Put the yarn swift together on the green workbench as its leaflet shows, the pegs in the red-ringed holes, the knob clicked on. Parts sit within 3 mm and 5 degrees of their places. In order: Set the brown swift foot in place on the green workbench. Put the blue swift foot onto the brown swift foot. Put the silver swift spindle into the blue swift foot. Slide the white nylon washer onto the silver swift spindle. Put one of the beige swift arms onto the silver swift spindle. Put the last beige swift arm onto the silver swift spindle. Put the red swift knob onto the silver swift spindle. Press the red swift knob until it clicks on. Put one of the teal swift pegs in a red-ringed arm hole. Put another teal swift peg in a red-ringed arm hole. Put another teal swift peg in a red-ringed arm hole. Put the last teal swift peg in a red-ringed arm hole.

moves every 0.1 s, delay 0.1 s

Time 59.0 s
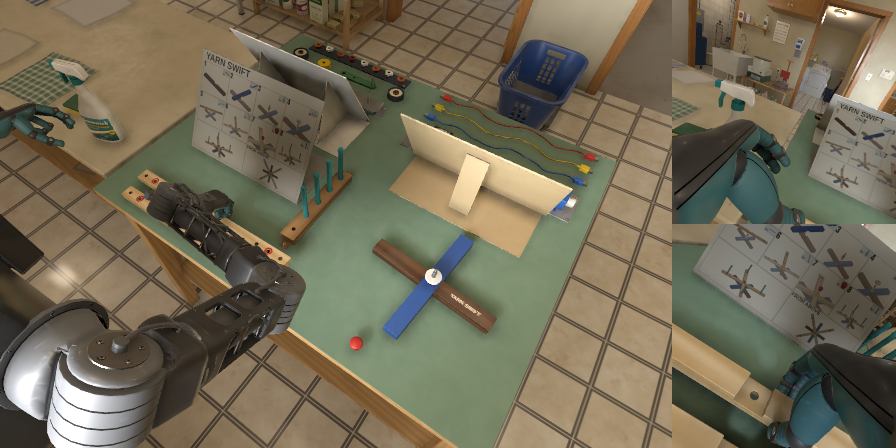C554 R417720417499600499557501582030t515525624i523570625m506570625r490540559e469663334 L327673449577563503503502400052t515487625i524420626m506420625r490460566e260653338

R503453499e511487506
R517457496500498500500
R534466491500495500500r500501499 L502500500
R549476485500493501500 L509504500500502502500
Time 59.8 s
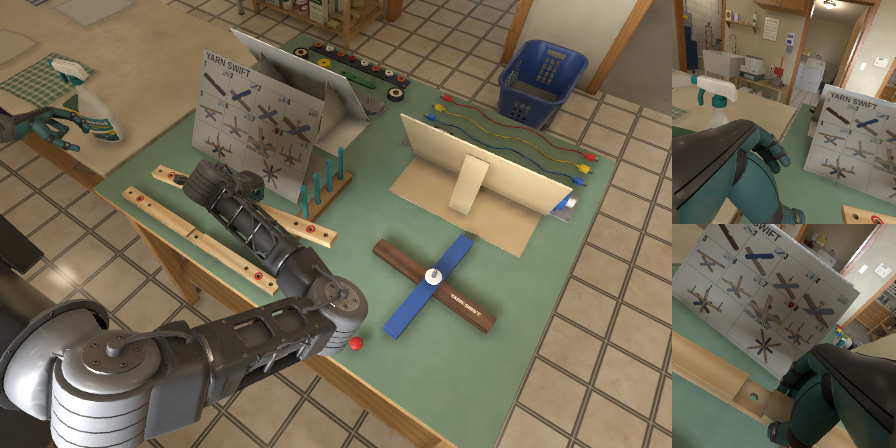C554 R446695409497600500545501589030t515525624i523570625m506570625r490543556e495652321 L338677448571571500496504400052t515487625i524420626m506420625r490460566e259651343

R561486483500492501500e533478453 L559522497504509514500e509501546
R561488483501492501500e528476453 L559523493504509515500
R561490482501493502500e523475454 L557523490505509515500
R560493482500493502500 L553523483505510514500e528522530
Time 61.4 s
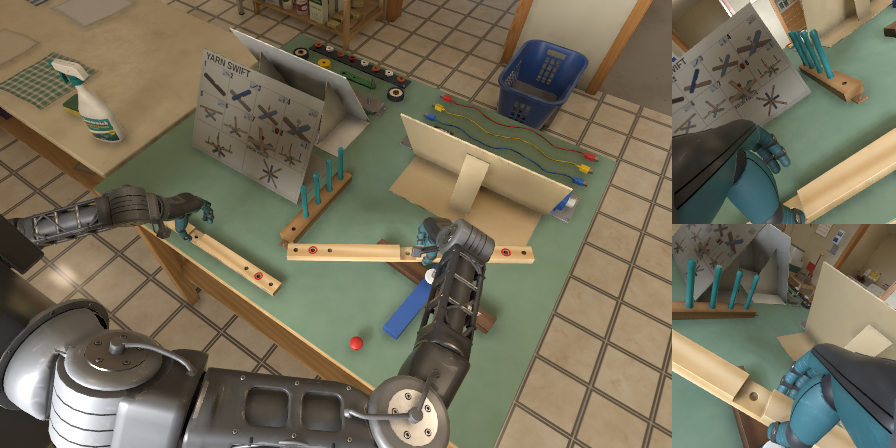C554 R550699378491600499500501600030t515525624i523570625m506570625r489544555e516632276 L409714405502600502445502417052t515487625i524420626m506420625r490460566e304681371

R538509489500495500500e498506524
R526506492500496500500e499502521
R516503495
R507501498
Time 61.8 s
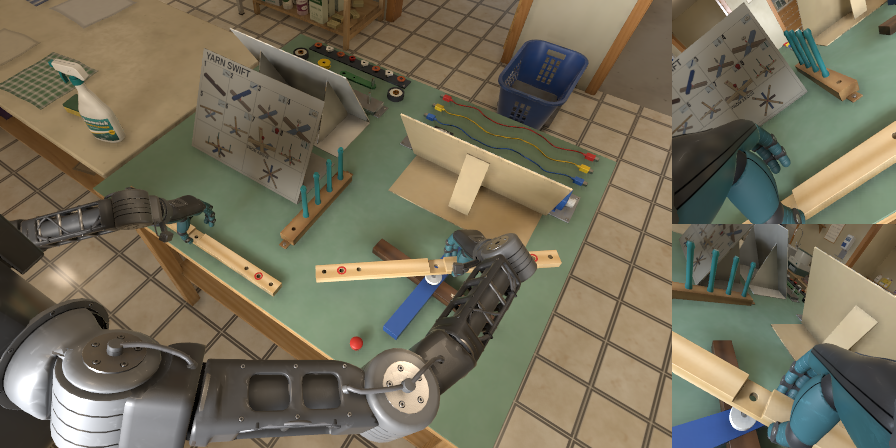C554 R565703374490600499493500600030t515525624i523570625m506570625r489544555e515635286 L410714404501600501444502417052t515487625i524420626m506420625r490460566e306682370

R502500500
hold
hold
R499500500500499501500
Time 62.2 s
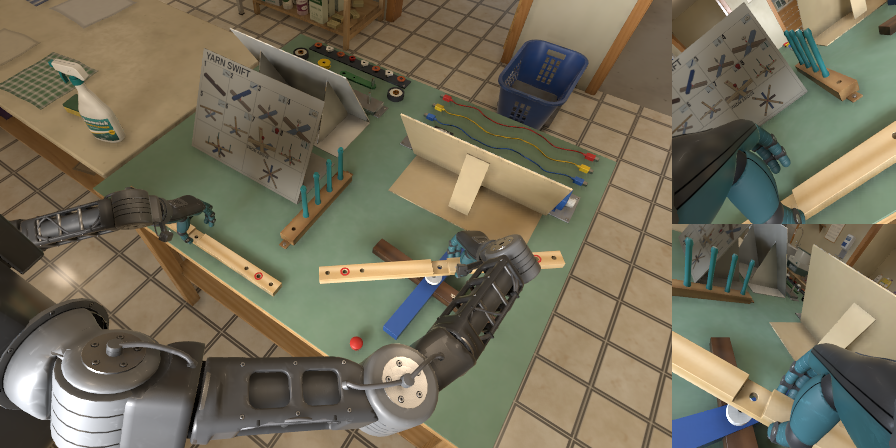C554 R566703374491600499493500600030t515525624i523570625m506570625r489544555e515635288 L410714404501600501444501417052t515487625i524420626m506420625r490460566e306681370

R499502501500499503500
R499505502501499504500
R499507502501499504500
R498511501
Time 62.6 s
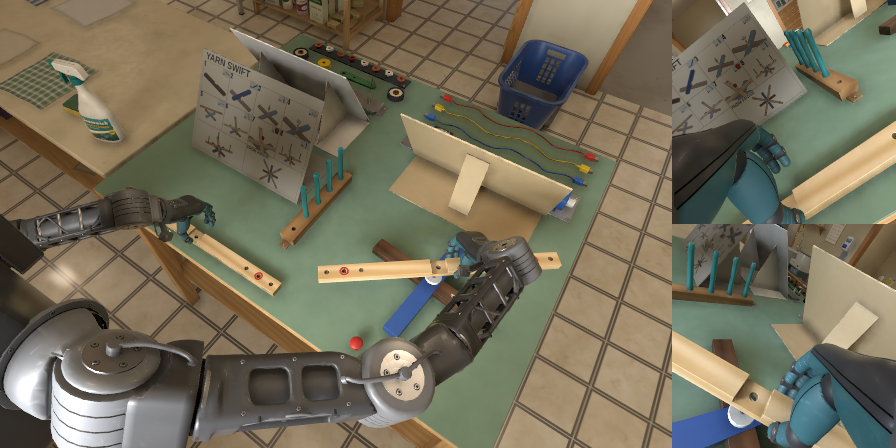C554 R565705374487599500491499600030t515525624i523570625m506570625r489544555e514636290 L410714404501600501444502417052t515487625i524420626m506420625r490460566e306681370

R499513501
R500514500
R500513499
R500510500
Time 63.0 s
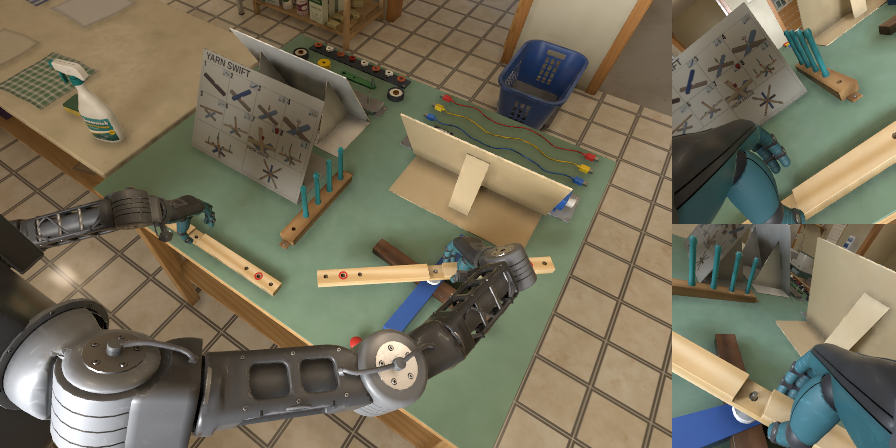C554 R565710375486599500491499600030t515525624i523570625m506570625r489544555e513639294 L410714404501600501444501417052t515487625i524420626m506420625r490460566e306681370

R501506500
R501502501
R500500500
hold
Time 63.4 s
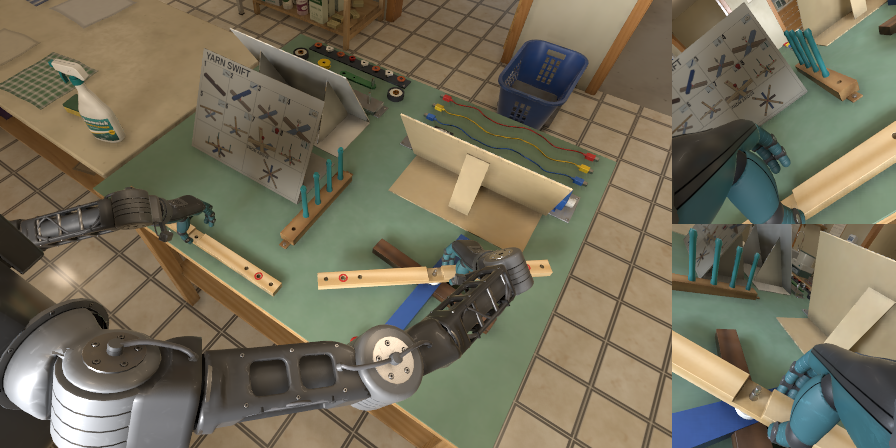C554 R565713375486599500491499600030t515525624i523570625m506570625r489544555e512640296 L410714404501600501444501417052t515487625i524420626m506420625r490460566e306681370

hold
Rt502530489i499483495m500484494 L500507500
Rt501514496i500492498m500493498 L501514499
R501495500t500499500i500501500m500501500 L501521499500501500500e497500499
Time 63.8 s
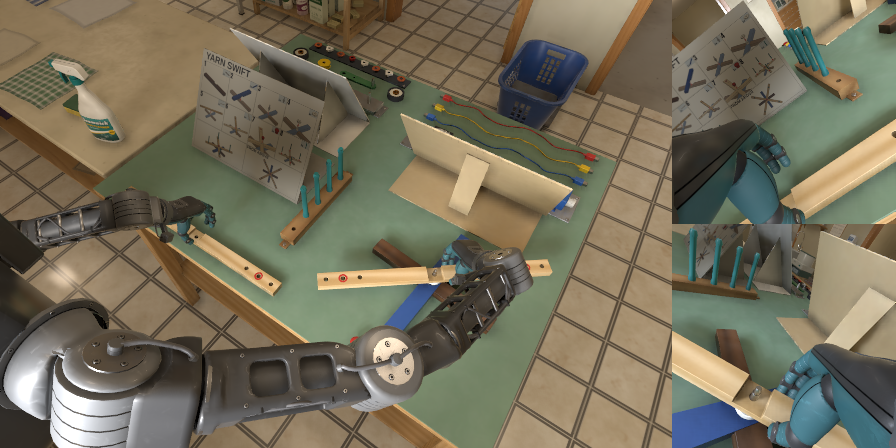C554 R565713375486599500491499600030t515525624i523570625m506570625r489544555e512640296 L410715404501600501444502417052t515487625i524420626m506420625r490460566e305682370

R502489500t500498500i499503500m499503500 L501524499t500495500i500505500m500505500
R504479500t500496500i499505500m500504500 L500521500
R505474499t500490500i500510500m500510500r500498503 L500515500i500505500m500505500
R504478499i501508500m500508500r501497506 L500507500t500496500i500506500m500505500
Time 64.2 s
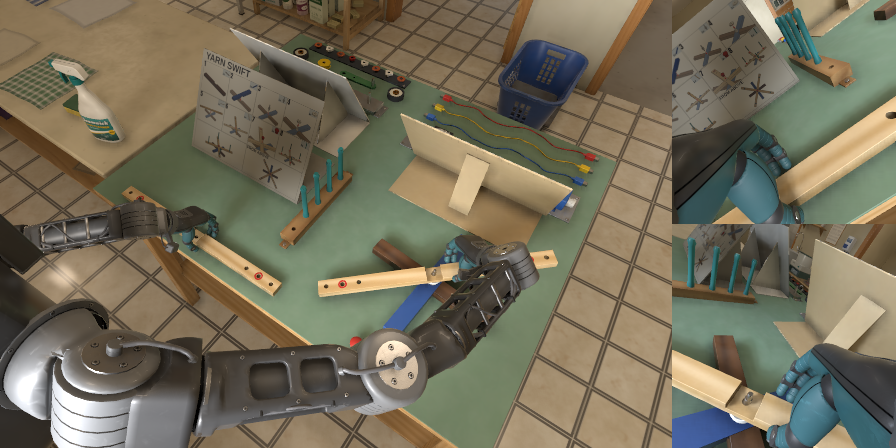C554 R566707375486599500491499600037t514521624i522574625m506573625r489544555e513638294 L410725404501600501443501418044t515483625i524424626m506424625r490460566e305682369

R501485501t501494500i501504500m500505500r501498507 Lt500496500i500506500m500505500
Rr501498506 L500500500t500496500i500506500m500505500
R500498500t500501500m500499500r500499505 Lt500496500i500501500m500505500
Lt499495500m500505500
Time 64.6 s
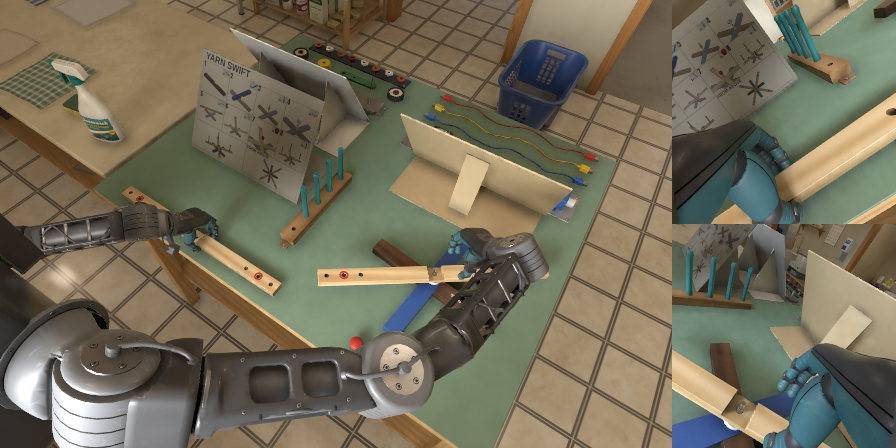C554 R567701375486599500491499600051t515514624i524580626m506580625r490540563e514636292 L410727404501600501443502418035t516479625i524430626m506429626r490460566e305682368

Lt500494499i500505499m500503499
Lt501482495i499512497m500509496r500500498
Rr500500501 Lt503469489i498518495m499515493r500500497
Lt503465487i497518494m499517493
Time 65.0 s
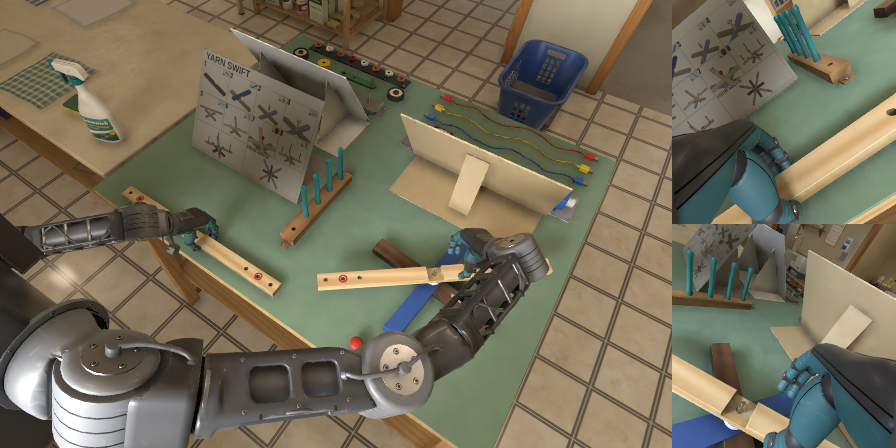C554 R566702375486599500491499600050t515514624i524579626m506579625r490540565e514636292 L410727404501600501443501418031t515477624i524431625m506431625r490459565e305682368

Li497519494m499517493r500500497
L500497500r500500497
L500492500t504466487
L500482501r500500497
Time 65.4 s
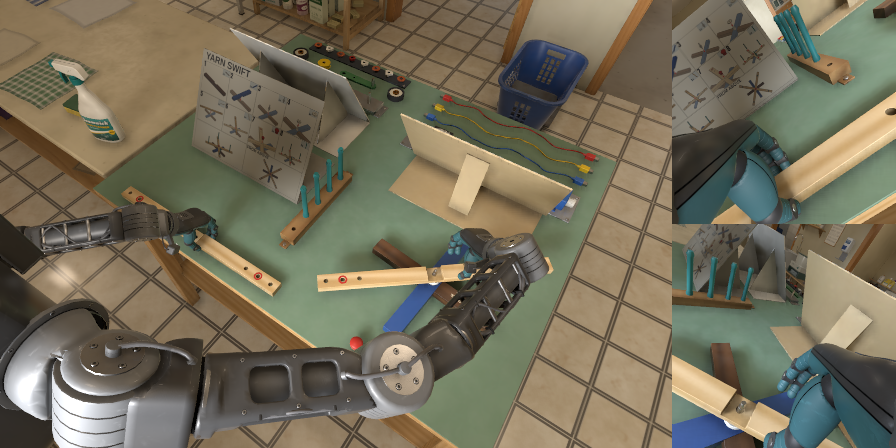C554 R566702375486599500491499600050t515514624i524579626m506579625r490540566e514636292 L410726403501600501443501418030t515476624i523431625m506431625r490459561e305682368

L500471501
L500462501
L501458501500500500500r500499498
L502456503497498498500e509497512
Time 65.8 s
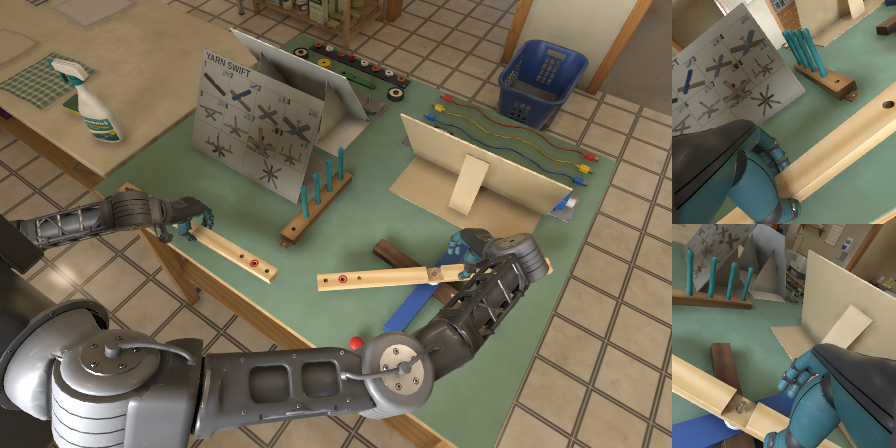C554 R566702375486599500491499600050t515514624i524579626m506579625r490540566e514636292 L410713404501600501443502418030t515476624i523431625m506431625r490459559e305682370

L504456507494496495500e512498513
R497499502500501502500 L507456512490494492500r500499498e516500510
R490497505498503505500 L510457515485491489500e521502508
R478493510497506509500 L511457518482489487500
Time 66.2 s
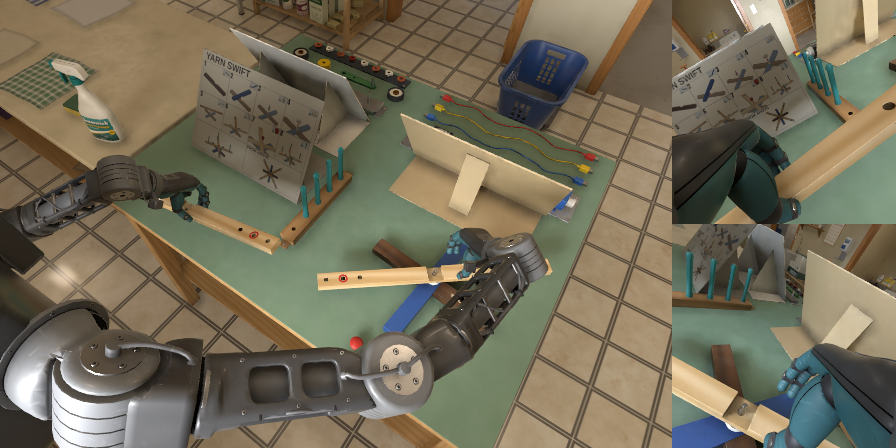C554 R566702375485599500492499600050t515514624i524579626m506579625r490540566e514636292 L412697406509599493448498415030t515476624i523431625m506431625r490458557e310681375

R463489516495510514500e504495491 L512457519481489485500
R453487520493513519500e503494493 L512458519480488485500
R448485523492515521500 L512461519480488485500
R446484524492515522500 L512464519481488485500
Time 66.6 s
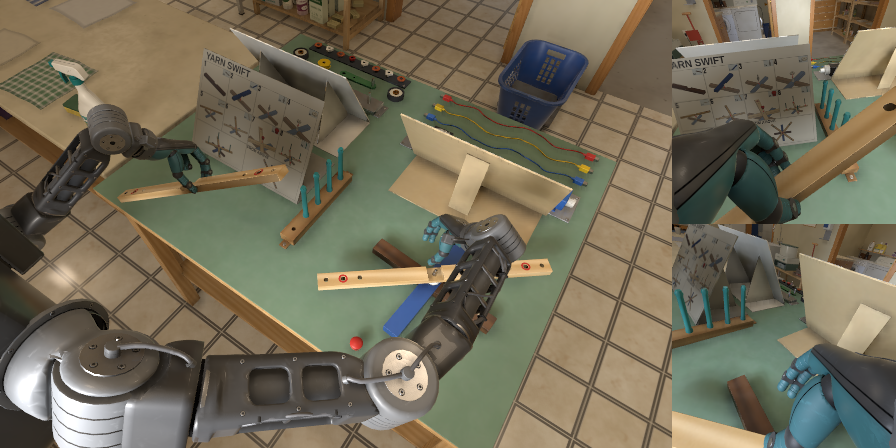C554 R548696382461592495507509599050t515514624i524579626m506579625r490540566e515634290 L419676414536587466463480409030t515476624i523431625m506431625r490458556e321682377

R445485522492515522500 L512469518481488485500
R445485522492515523500 L512474518481488485500e515496507
R445486522492516523500 L512477518481488485500e502493513
R444486523492516522500 L511481519481488485500e501494509
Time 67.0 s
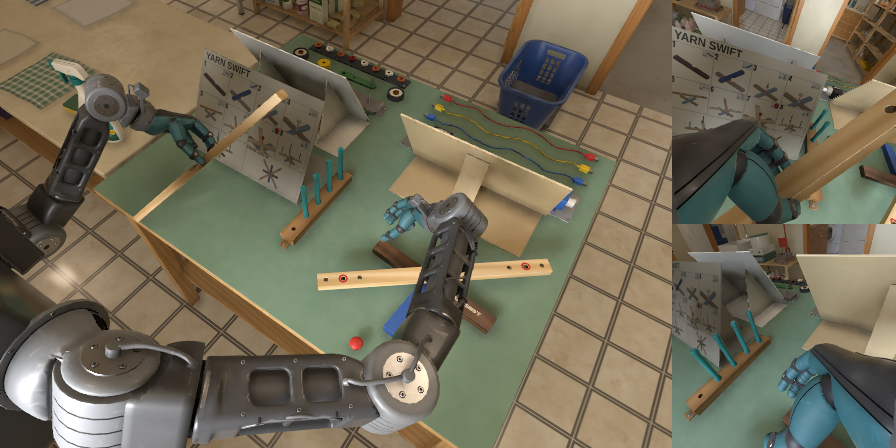C554 R526690390436577495522524595050t515514624i524579626m506579625r490540566e515634289 L424663420559566453471464412030t515476624i523431625m506431625r490458556e332681379

R445486522491515522500 L512485518480488485500e502497504
R445486521491515523500 L513489516480488485500e502500499
R444486522492516523500 L513492517481488485500e501502497
R443486521492516522500e499502504 L513494516481488484500e497502498
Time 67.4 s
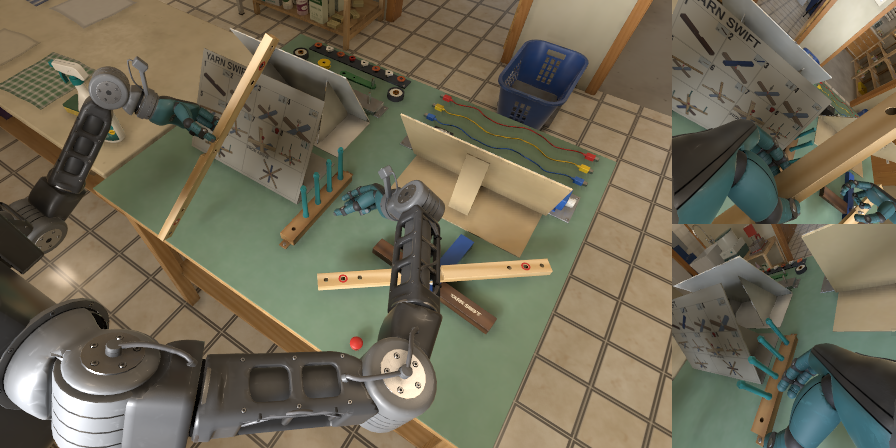C554 R498682401413548505532548582050t515514624i524579626m506579625r490540566e515636289 L431654429581532451475443422030t514476624i523431625m506431625r490458556e333680381

R443486521492515522500e499503506 L513495516480488484500e496502498
R444486521492515522500e497505508 L512500514482489486500e499504493
R443487521492515521500e496506509 L511510511485490488500e498505490
R445489520493513518500e496505513 L508520507489493492500e495506489
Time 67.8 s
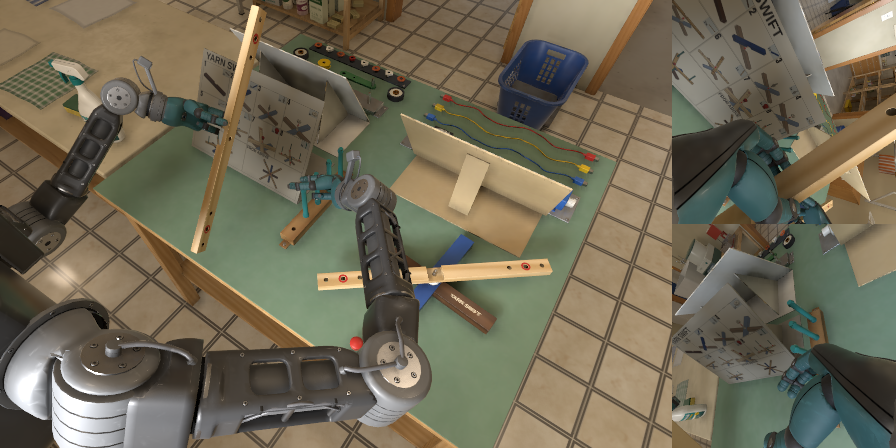C554 R473675411405520522530568567050t515514624i524579626m506579625r490540566e514637292 L437653436592500461472429436030t514476624i523431625m506431625r490458556e332681380

R447494519496509513500e495504518 L503528504495497496500e494506489
R455498516498505507500 L501525501499499499500
R468500511 L500514500
R482501507
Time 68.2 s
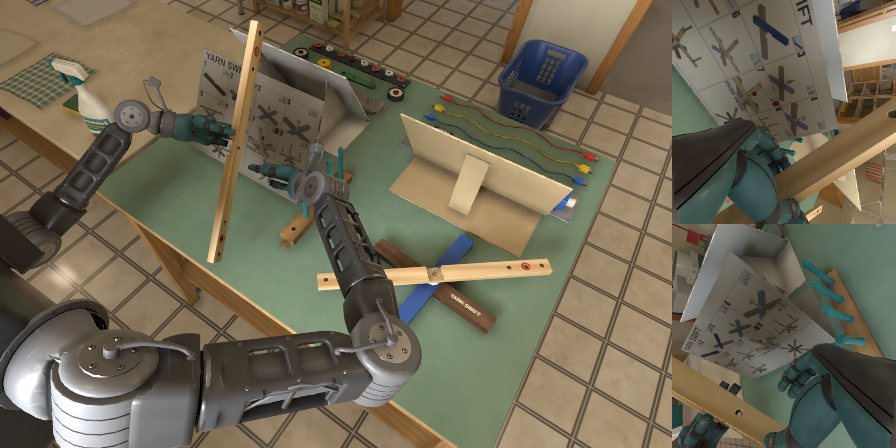C554 R451672418406506532526576560050t515514624i524579626m506579625r490540566e512639299 L438663437593492465471426440030t514476624i523431625m506431625r490458556e330683375

hold
R499500501
L500499499499500500500
R500500500
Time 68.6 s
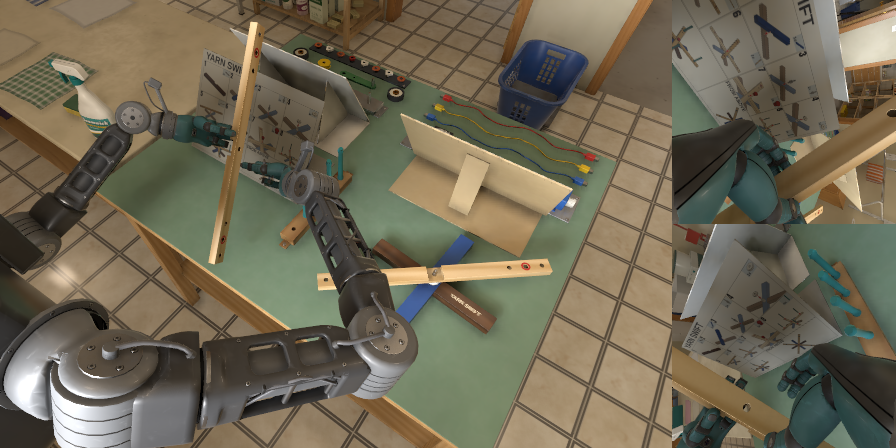C554 R448672420406507532526576560050t515514624i524579626m506579625r490540566e511639302 L438663437594492465471426440030t514476624i523431625m506431625r490458556e330683375

L500500500
hold
hold
hold
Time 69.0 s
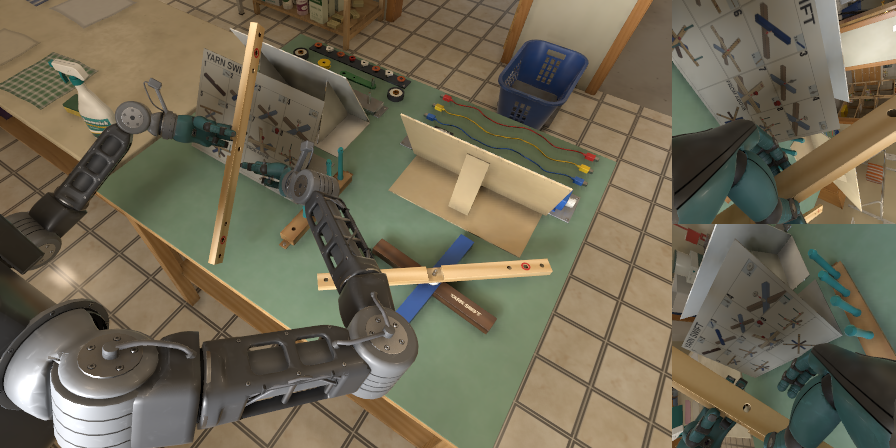C554 R448672420406507532526576560050t515514624i524579626m506579625r490540566e511639302 L438663437594492466471425440030t514476624i523431625m506431625r490458556e330683375

L500500500
hold
hold
R493502501
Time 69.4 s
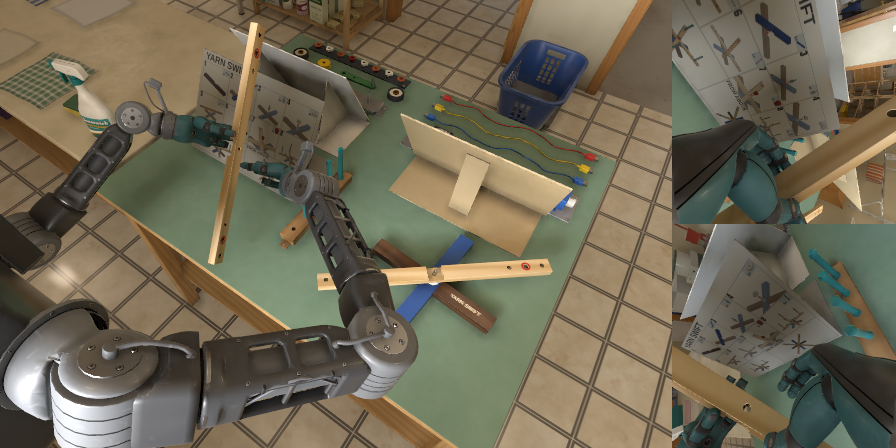C554 R448672420406507532526576560050t515514624i524579626m506579625r490540566e511639302 L438663437593492466471425440030t514476624i523431625m506431625r490458556e330683375

R486503503502501499500
R480503505 Lt506466487r499499500
R478503507501501499500t500505500i500495500m500495500
R481503506501501499500
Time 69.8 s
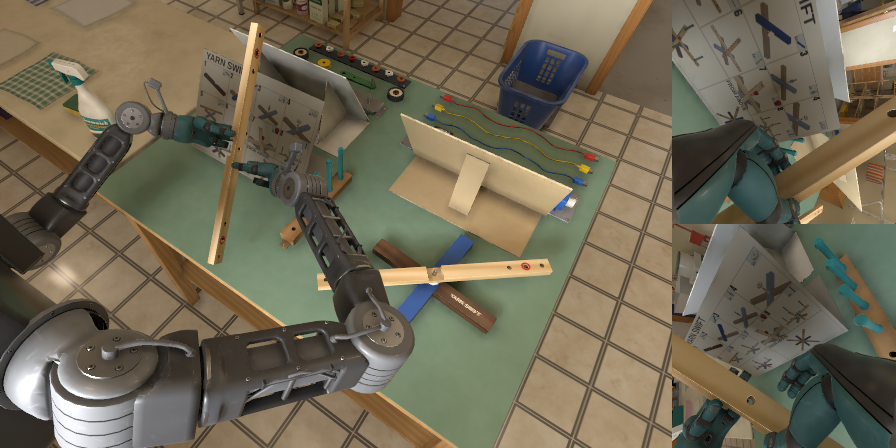C554 R442674421406507533527575561050t515514624i524579626m506579625r490540566e510640304 L438663437594492466471425440030t514476624i523431625m506431625r490457556e330683375

R486501504i500495500m500495500
R493501502t500504500i500495500m500495500
R498500501t500504500i500494500m500495500
Ri500495500m500495500
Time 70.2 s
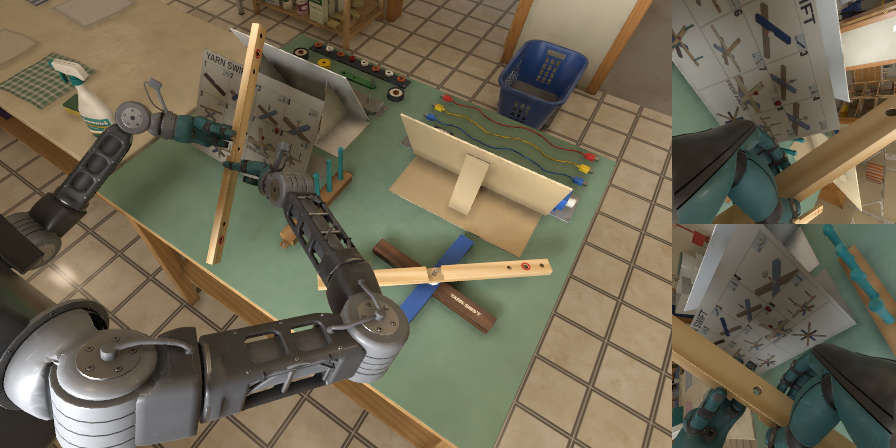C554 R437674423406508534528574561037t515520624i524572626m506572625r490540566e509640307 L438663437593492466471425440030t515476624i523431625m506431625r489457556e330683375

Rt500504500i500494500m500495500
Rt501500500i500499500m500499500
Rt501513497i499493498m500495498r500501498
Rt502527492i498487496m500489495r500500497
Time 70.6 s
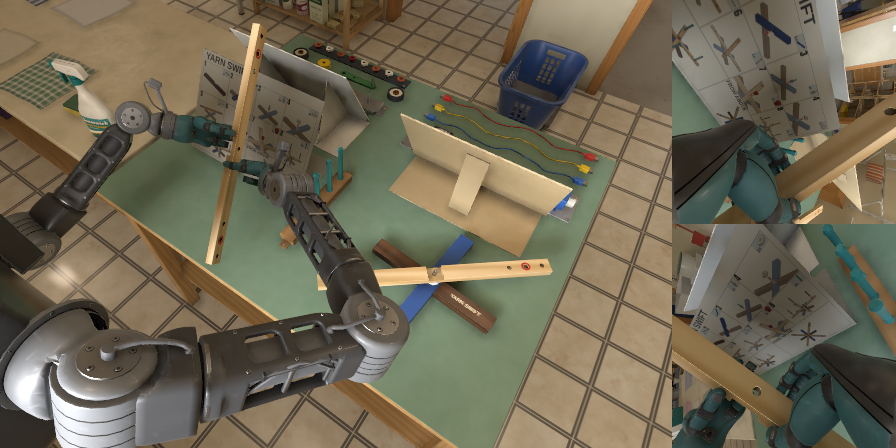C554 R437674423406508534528574561034t515521625i524570626m506569626r490540566e509640307 L438663437593492466471425440030t515476624i523431625m506431625r489457556e330683375

Rt503536487i498482494m499484493
Rt503534488r500500497 Lt504474491i499515496m500513495
Rt503534488i498481495m499484494r500500497 Lt501491498i500505499m500505499
Lt500501500i500499500m500499500
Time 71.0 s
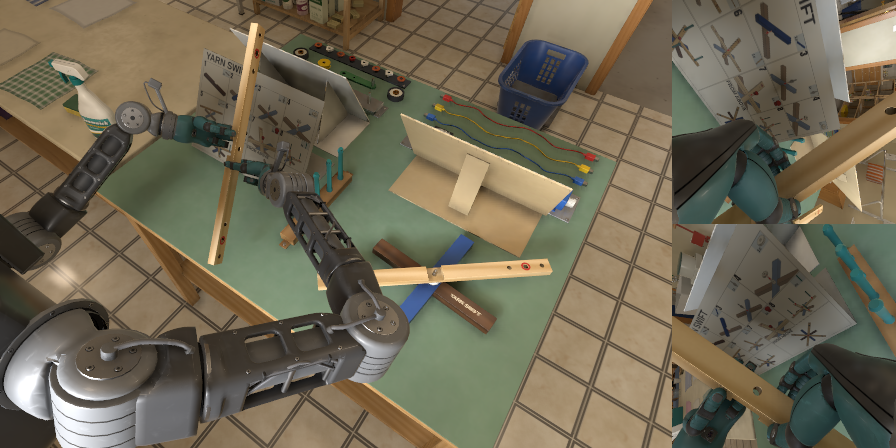C554 R437674423406508534528574561030t515523624i523569625m506568625r490540563e509640307 L438663437594492466471425440030t515476624i523431625m506431625r489457556e330683375

Rr500500497 Lt500503500i499497500m500497500
Lt500504500i499495500m500495500
Lt501510500i500489500m500489500r500502504
Ri498481494r500501497 Lt500508500r501503506
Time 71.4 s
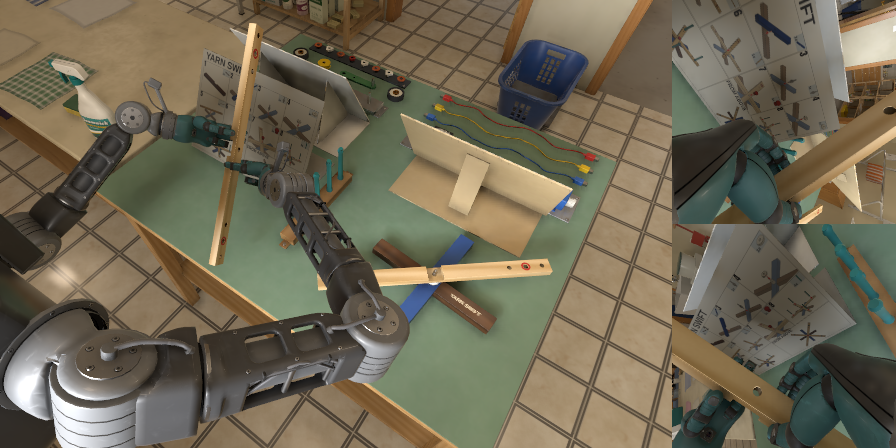C554 R437674423406508534528574561030t514523624i523568626m506568625r490540559e509640307 L438663437594492466471425440036t515479624i523428625m506428625r489457556e330683375

R500499501 Lt500505500i501495500m500495500r501502507
Lr500501506
Rr500501499 Lt500499500r500500504
L499501500i500501500m501501500r500500503
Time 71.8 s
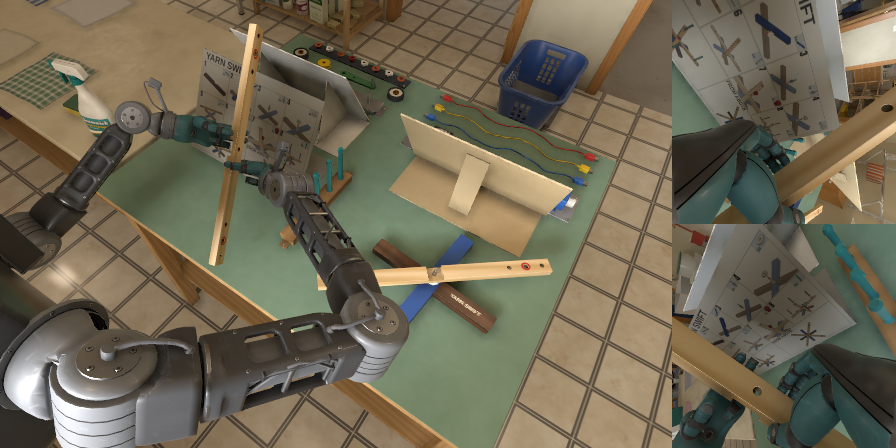C554 R437674423406508534528574561030t515524624i523569626m505568625r490541557e509640307 L438663437593492466471425440052t515487624i524420625m506420625r490460563e330683375

L494501502
R501499499500500499500 L486501505
R508498496499500497500 L473502509502500501500
R518498491497501495500 L461503512504500502500
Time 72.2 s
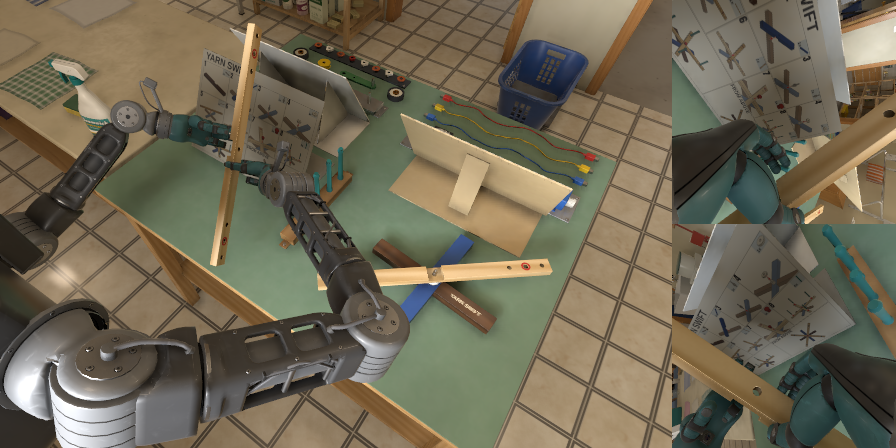C554 R437674422406509534529574561030t515524624i523569626m505568625r490542556e509640307 L434663439594492466471425440050t515486624i524420626m507420625r490460566e328683375

R533497483495503490500e514477482 L452503510508500504500
R546495476493503486500 L446503507512499507500
R555493473492503483500 L443503505514499509500
R556494472491504482500 L441503505515499510500
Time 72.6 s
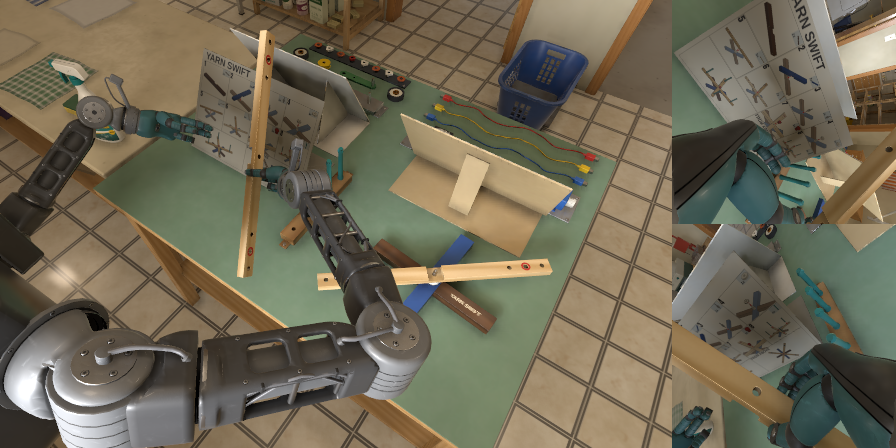C554 R454673414411527536544573553030t515524624i523569626m505568625r490542556e514631300 L412665442594504467478433430050t515486624i524420626m507420625r490460566e314683373

R556493472491504482500 L441503505516499510500
R556495471491503483500e507477472 L441503504516499509500
R556498471491503483500 L441503504516499509500
R555502472491504482500 L442504504516499510500
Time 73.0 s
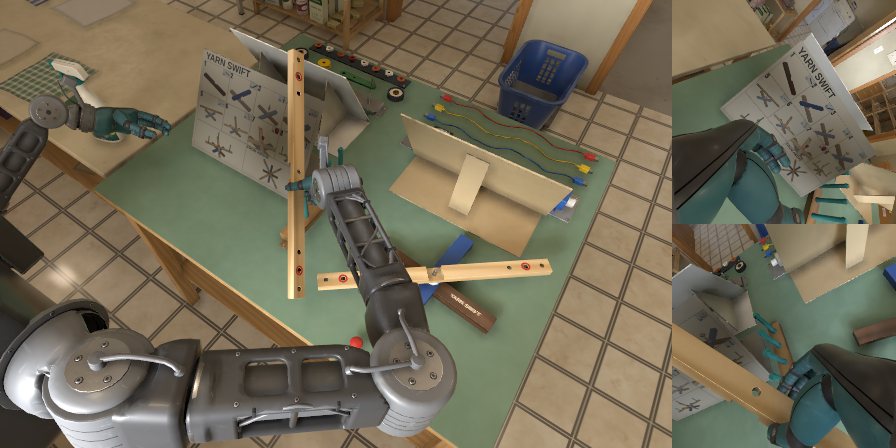C554 R479672402424554536565564541030t515524624i523569626m505568625r490542556e518621287 L386667444593526472489449415050t515486624i524420626m507420625r490460566e295679367

R554506473491504482500 L442504504516499510500
R554510473491503483500 L442503504516499509500
R553514473491503483500 L442503504516499509500
R552517474491504483500 L442504503516499510500
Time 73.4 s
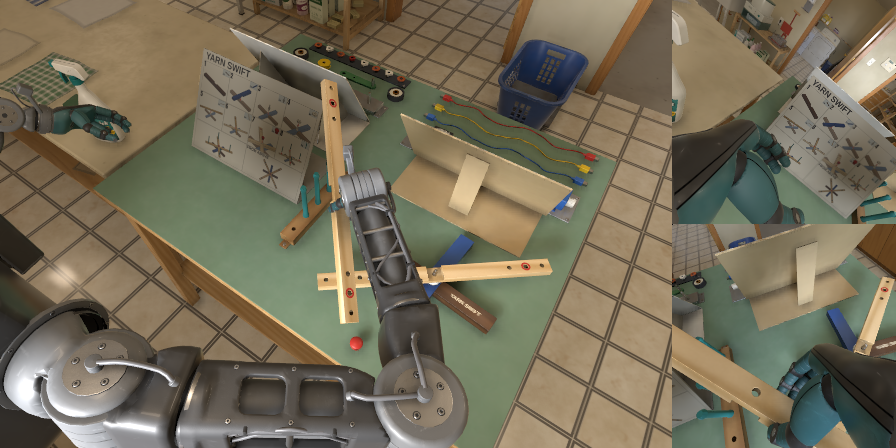C554 R500676392440574532580552530030t515524624i523569626m505568625r490542556e519617278 L364669446588543481496467406050t515486624i524420626m507420625r490460566e282674355

R551520474492504483500 L444504503516499510500
R551523474492503483500e499499491 L448504503515499508500
R550526474491503484500e500499495 L456504503512499507500e499500479
R549527475492504484500e500501498 L465503502509499506500
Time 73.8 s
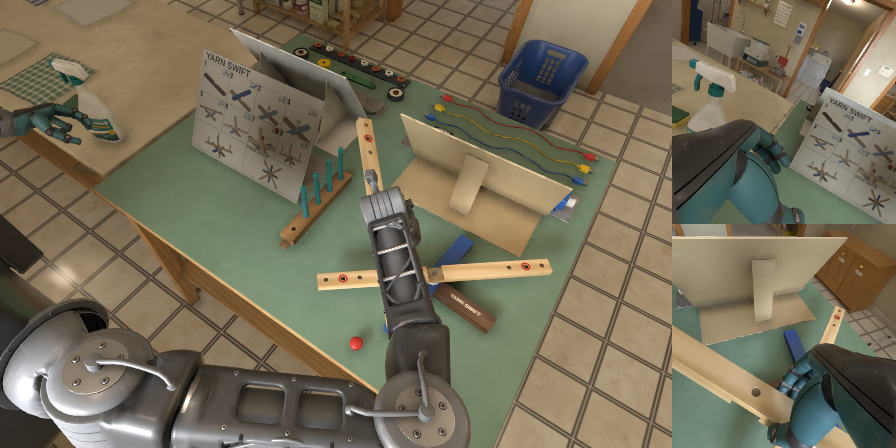C554 R526686379465591523593531519030t515524624i523569626m505568625r490542556e519617273 L336672448581559496501492400050t515486624i524420626m507420625r490460566e276671343

R549526476492504484500 L477502502506499504500
R547524477492503484500 L486501501504499502500
R540522480494503486500 L494500501502500501500
R531518484495502489500
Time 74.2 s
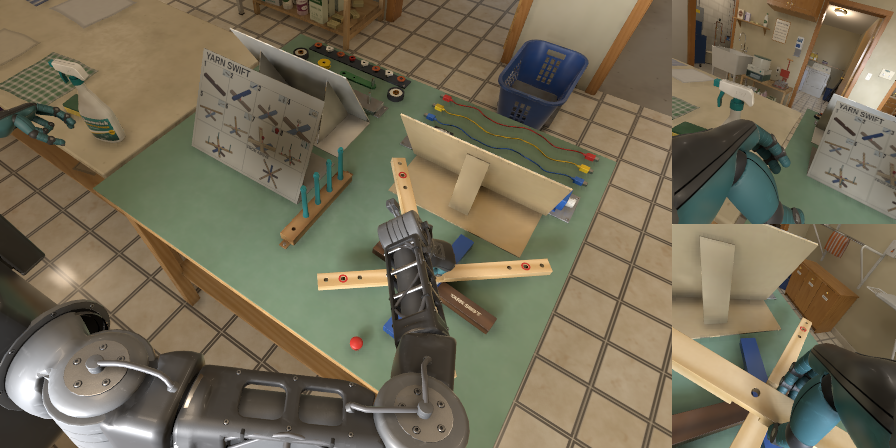C554 R547698368488599512599510511030t515523624i523568626m505568625r490542556e519618272 L327673449577563503503501400050t515486624i524420626m507420625r490460566e276672339

R521512489497501493500
R513506494498501496500
R506503497
R502501499500500499500
